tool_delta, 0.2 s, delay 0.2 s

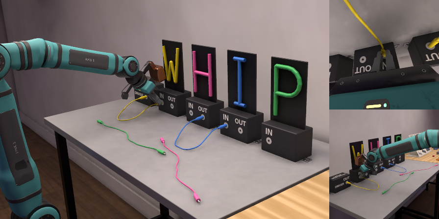R -61 527 1767, 51 78 36, -57 0 82, 10. Camera 579, -2 30 95, 100 6 0

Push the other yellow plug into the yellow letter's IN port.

R495500503500499500490
